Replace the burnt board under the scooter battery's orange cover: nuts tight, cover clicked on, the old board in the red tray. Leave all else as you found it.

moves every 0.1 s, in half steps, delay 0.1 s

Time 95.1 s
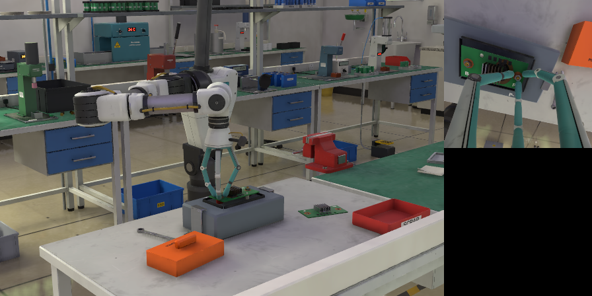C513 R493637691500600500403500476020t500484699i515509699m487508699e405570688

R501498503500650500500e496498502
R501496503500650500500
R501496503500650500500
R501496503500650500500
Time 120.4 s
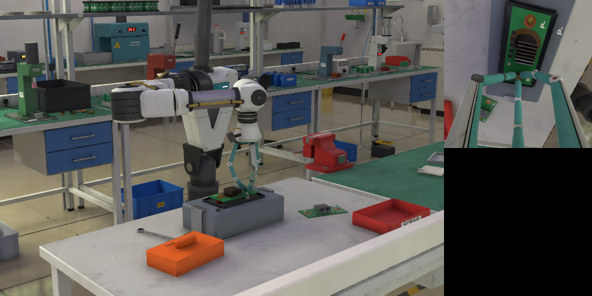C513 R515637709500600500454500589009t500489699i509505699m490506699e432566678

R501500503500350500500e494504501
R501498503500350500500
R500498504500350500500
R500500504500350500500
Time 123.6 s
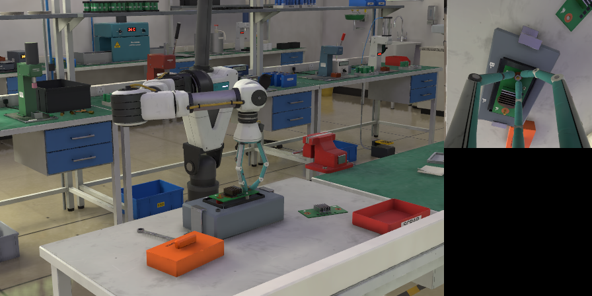C513 R515637709500600500539500408018t500484699i513506699m488509699e433568677

R498498503500652500500i502502501m497501501
R498498503500650500500t500501500e489496502
R498498503500650500500t500502499i497499499m502497499
R501500503500650500500t500505499i493497498m506495498
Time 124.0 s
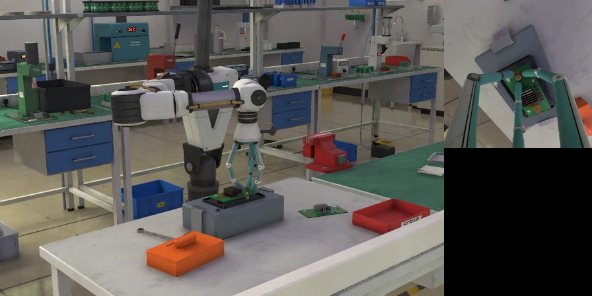C513 R515637709500600500450501413021t500484699i515508699m485509699e432568678

R501500503499650502500t500499500i499501500m500499500
R501498503499650502500t500497501e497496501
R501498503500650500500
R501498503500650500500t500498501i503501501m498501501
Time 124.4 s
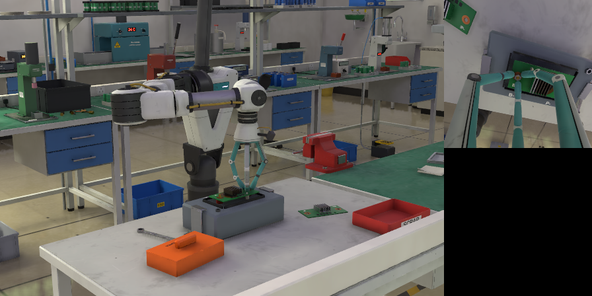C513 R515637709500600500403500477020t500483699i514508699m486508699e433567678

R501498503500650500500i502501501
R501498503500650500500e496496502
R501500503500650500500
R501500503500650500500
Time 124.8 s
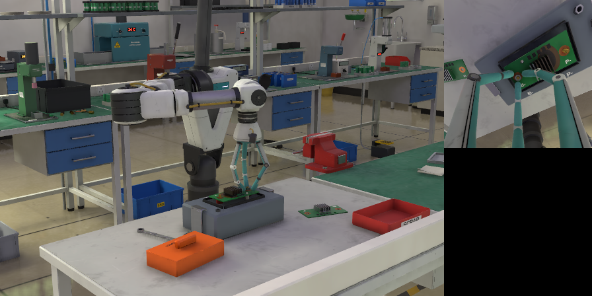C513 R515637709500600500416500554022t500482700i515508699m485508699e432567678

R500500504500650500500
R501500503502650501500e496496502
R501500503502650501500
R501500503500650500500i500502501
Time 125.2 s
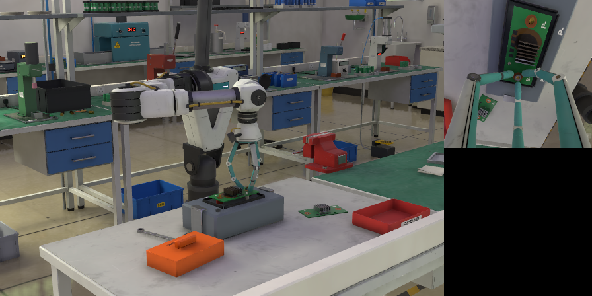C513 R515637709500600500482500598022t500483700i515508699m485508699e432566678

R500500504500650500500t500501500
R498500503500650500500
R499500502500642500500t500503500i498500500e492500502
R499500502500604500500t500505500i495497500
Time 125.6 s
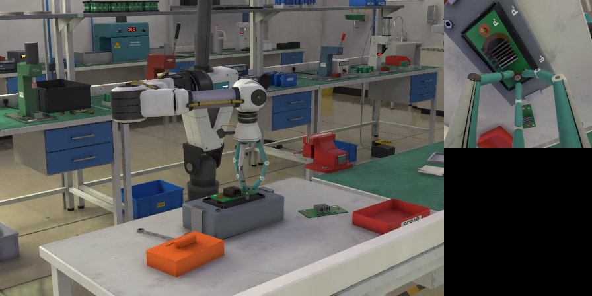C513 R515637709500600500558500582022t500484700i514508700m485513700e432566678

R500500500500560500500t500505500m499496500
Rt500505500i496497500
R498500499500500500500t500501500i495497500
R501500503500456500500t500501499i498499499m501498499
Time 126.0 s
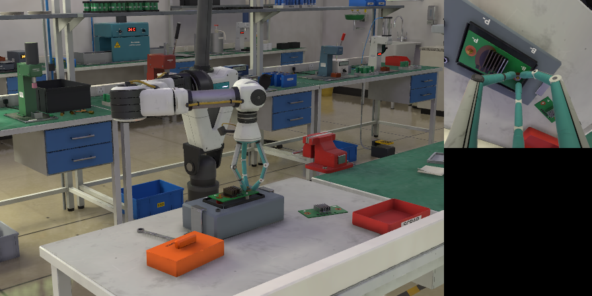C513 R515637709500600500577500564015t500488700i510506700m484510700e432565678

R501500503499412502500t500505498i494496497m507495498
R502500501499376502500t500507498i494495497m508495498e496500500
R502500501500358500500
R502498501500352500500i495494498m503498499
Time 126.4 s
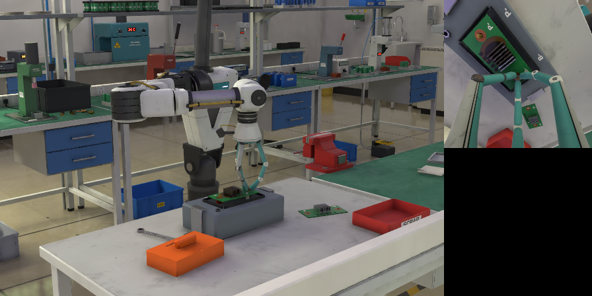C513 R515637709500600500533500595010t500490699i508506699m489507699e432566678

R502498504500350500500i495493498
R502500504498350499500e493506500
R502500504498350499500
R501500503501350498500
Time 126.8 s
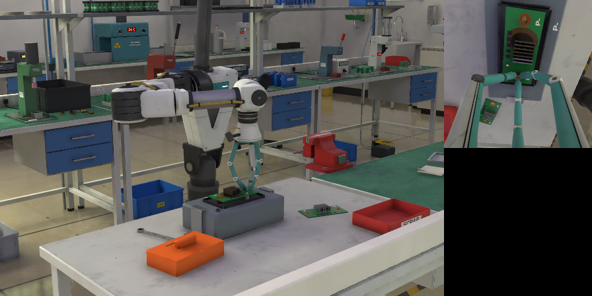C513 R515637709500600500454500589010t500489699i508506699m489507699e433566678

R501500503500350500500e490506501
R500500504500350500500
R501500506500350500500
R501500506500350500500e490500501
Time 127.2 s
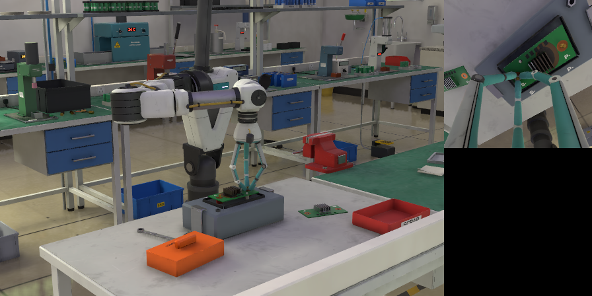C513 R515637709500600500404500528010t500489699i508506699m489506699e433567677

R500500504500350500500i496493498m503499499
R500500504500350500500
R500500504500350500500
R500500504500350500500
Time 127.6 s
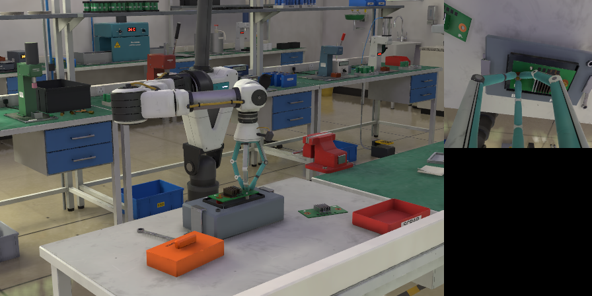C513 R515637709500600500413500450010t500489699i509505699m489507698e433567677

R500500504500350500500e490506501
R498500503500350500500
R498500503500350500500
R498500503500350500500e489502502
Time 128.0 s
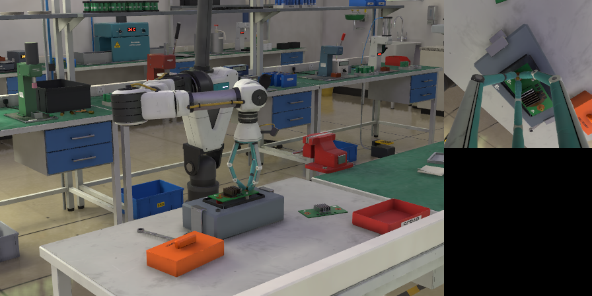C513 R515637709500600500477500403010t500489699i509505699m489507698e433568677

R498500503500350500500
R498500503500350500500
R498500503500350500500
R499500502500350500500
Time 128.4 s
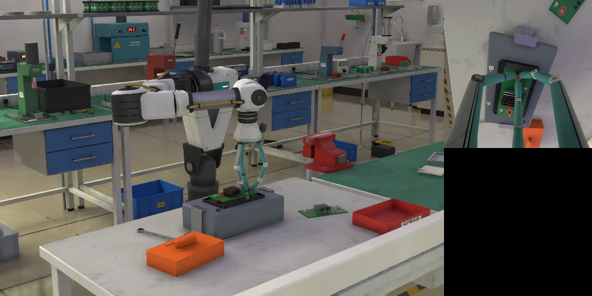C513 R515637709500600500546500411010t500489699i509505699m489507698e433568677

R499500502500358500500e496500502
R499500502500394500500t500505498m501498499
hold
hold
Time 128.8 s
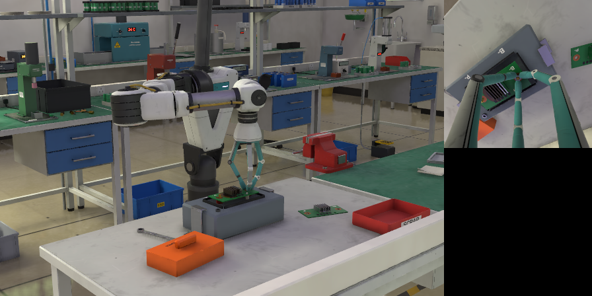C513 R515637709500600501592500462010t500489699i509505699m489507698e433568677

hold
hold
hold
Rt500504499i496495498m501499500
R499500502499508502500t500501500i499498500
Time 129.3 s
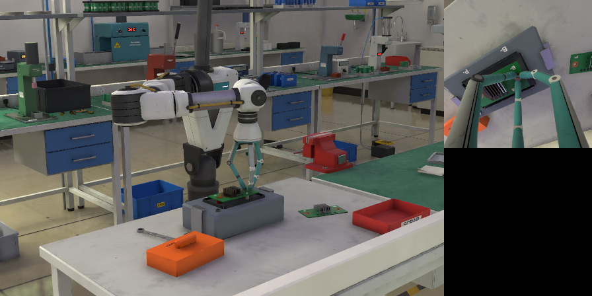C513 R515637709500600501595500468010t500489699i509505699m489506698e432568678

R499500502499546502500t500499500i501500500m499500500
R499500502499590502500t500499500i501501500m499501500
R499500502500626500500t500498500i502501500m498501500
R499498502500644500500t500497500i502502500m497502500
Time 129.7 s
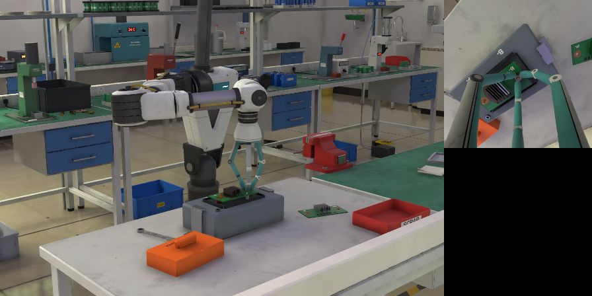C513 R515637709500600501578501438013t500488699i511505699m488507698e433568677

R501498503500650500500m499501500e492496502
R501498503500652500500i501503501m501500500
R501498503499652502500m502499500
R501498503499650502500i500502501
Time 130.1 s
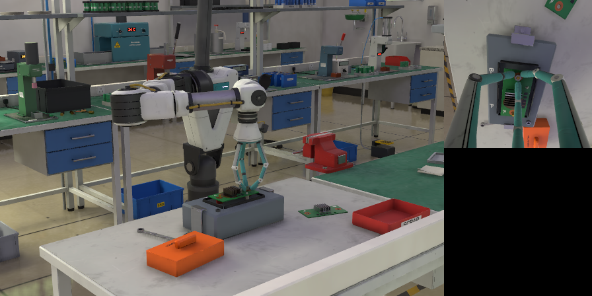C513 R515637709500600501508501400017t500485699i513506699m487508698e432568678

R501498503499650502500i500502500e497498501
R501500503500650500500
R501500503500650500500
R499498502500650500500e489496502
